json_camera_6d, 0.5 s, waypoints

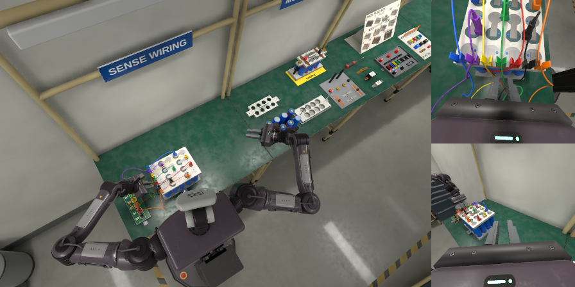R 174 -53 1350, -93 -10 35, 25 -87 42, 18. L -365 234 1438, 43 8 90, 54 78 -33, 16. Base. Camera 1560, 7 -42 -91
{"right": {"position": [0.174, -0.053, 1.350], "rotation": [-0.265, -0.479, -0.837, 0.253, -0.872, 0.419], "gripper": 0.018}, "left": {"position": [-0.365, 0.234, 1.438], "rotation": [0.727, -0.622, -0.290, 0.536, 0.779, -0.327], "gripper": 0.016}, "base": [0.000, 0.000, 0.000]}

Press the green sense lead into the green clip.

{"right": {"position": [0.174, -0.052, 1.349], "rotation": [-0.267, -0.478, -0.837, 0.253, -0.873, 0.417], "gripper": 0.018}, "left": {"position": [-0.369, 0.207, 1.374], "rotation": [0.559, -0.826, -0.065, 0.766, 0.545, -0.341], "gripper": 0.019}, "base": [0.000, 0.000, 0.000]}
